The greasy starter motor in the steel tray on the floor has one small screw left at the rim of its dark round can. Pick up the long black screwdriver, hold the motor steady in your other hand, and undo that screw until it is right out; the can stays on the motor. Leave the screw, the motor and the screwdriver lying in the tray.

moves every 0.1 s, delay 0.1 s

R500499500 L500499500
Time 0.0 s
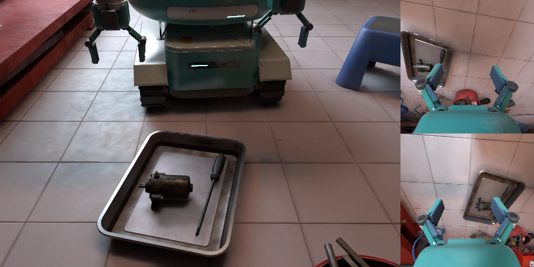C536 R456576431500600500600500507096e438457466 L551569435500600500600500507096e575454473

R503501498 L501499500500500501500
R508504495499501500500 L503499499500500504500
R516510490497503500500 L506499496499499508500
R526518484495505500500 L509500493498499513500
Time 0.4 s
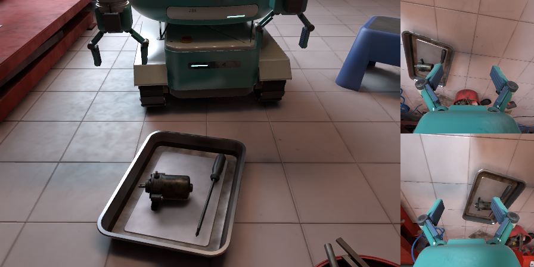C536 R458578430500600499600500506096e439458465 L552569435496600500600504508096e576454473

R533524479494506500500 L512501492498499516500
R537526476494506500460 L514501492498499518460
R539526475494506500460 L515500491497499519460
R539526475493507500460 L515500490497499519460
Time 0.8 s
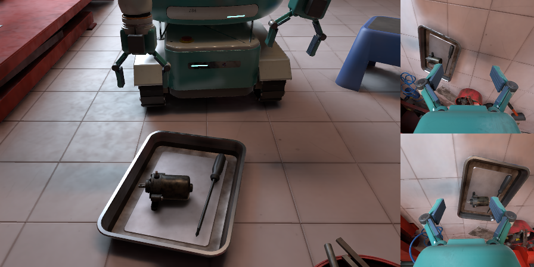C536 R473588420499600492600501497087e449467457 L557570431472596497596528509094e587456474

R539527475493507500460 L514500491498499519460
R539527475493507500469 L514500491497499519470
R538526475493506500500 L514500491497499519500
R538526475493506500500 L514500490497499519500
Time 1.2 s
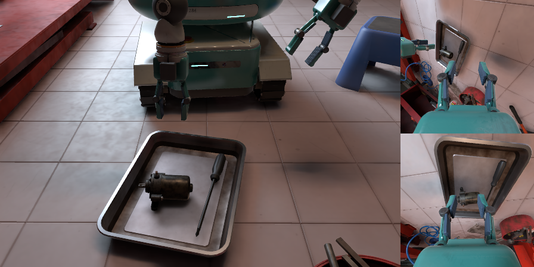C536 R489601410497598483599501487038e463481450 L564571427447584493584554509048e598463475

R538527475493507501500 L514500490497499519500
R538526475493507501500 L515500491497499519500
R534526476494506501500 L515499491497499519500
R527526479495504501500 L514500491498498519500
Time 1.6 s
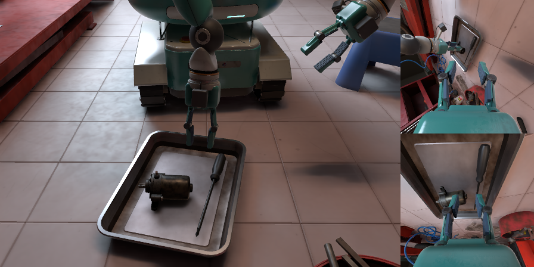C536 R506613399494596474597500477036e478498448 L570571423426566489565575508048e607475474

R517524484496503500500 L513500492498498517500
R507520489 L512499493498499515500
R501514492 L509499495498499511500
R500507496499500500500 L505499497499500506500
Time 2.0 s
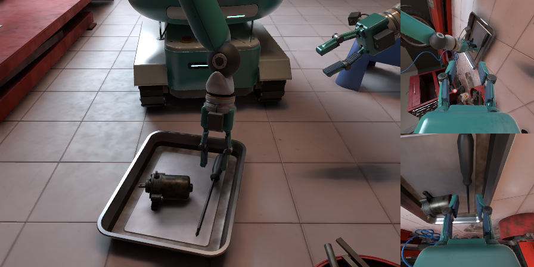C536 R512623393492595471596500474036e487514449 L576571419412546486545589507048e613489473

R500502498 L502499499500500503500
L500499500
hold
hold
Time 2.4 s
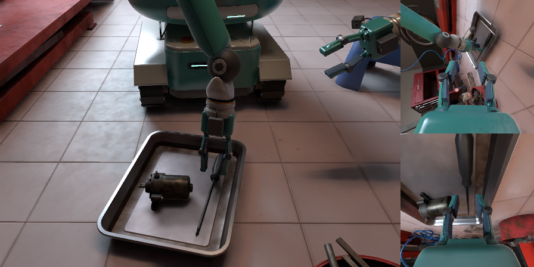C536 R512625392492595470596500474036e487517450 L576571419410542486542591507048e614493473

hold
hold
hold
R500497500 L500497500
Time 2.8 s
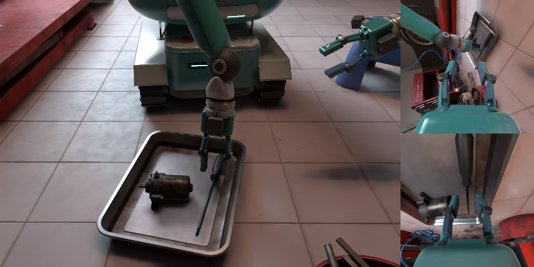C536 R512625392492595470596500474036e487517450 L576571419410542486542591507048e614493473

hold
R500497500
hold
hold
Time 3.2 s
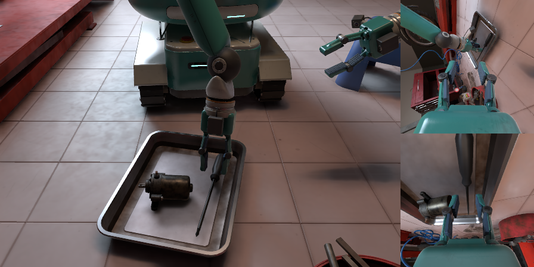C536 R512624392492595470596500474036e487517450 L576571419410542486542591507048e614493473

R500500500
R499504499
R498509497
R498515495500500499500
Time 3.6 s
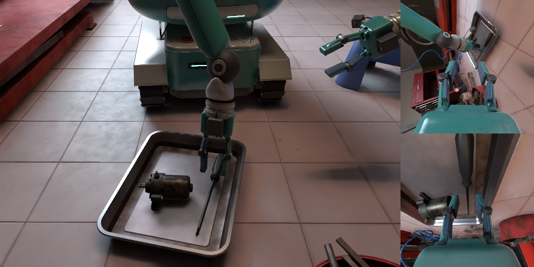C536 R511626392492595470596500474036e487518450 L576571419410542486542591507048e614493473

R499519494500500498500
R499518494499500498500
R499514495499500498500
R499508497
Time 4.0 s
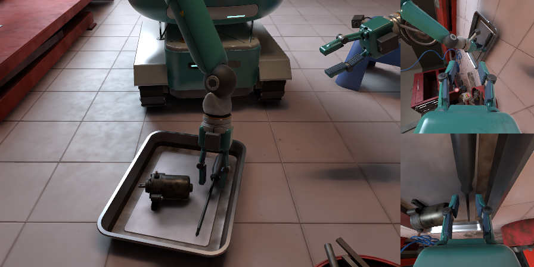C536 R511634390494595470596498474036e487528452 L576571419411542486542591507048e614493473

hold
R500499499
R500499500499500500464
hold
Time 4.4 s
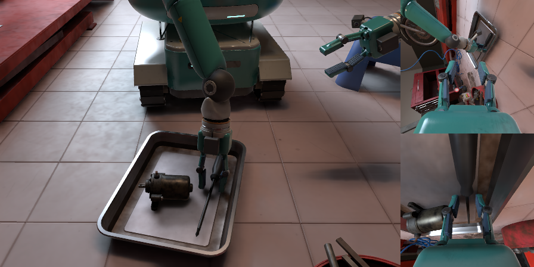C536 R511635389495595470596497474036e487532453 L576571419410542486542591507048e614493473

R500499500500500500500
hold
hold
hold
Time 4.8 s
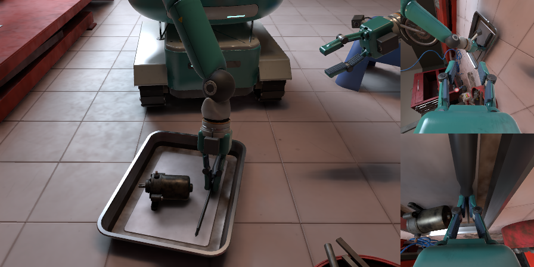C536 R511636389495595469596497474007e487532453 L576571419410542486542591507048e614493473

hold
hold
hold
hold
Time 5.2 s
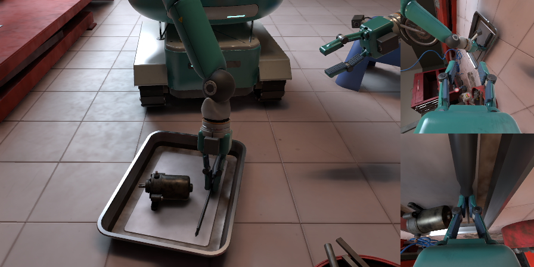C536 R511636389495595469596497474006e487532453 L576571419410542486542591507048e614493473

R500492501500501500500
R501484501501502501500
R504471502502503501500
R506461505503505501500
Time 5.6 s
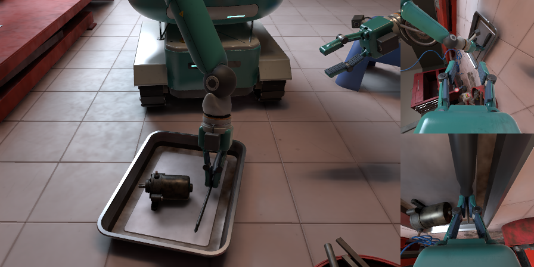C536 R511632389493595470596498472006e487529452 L576571419410542486542591507048e614493473

R508456507504509500500
R512458509505512499500
R514461512506515498500
R516463513506516498500
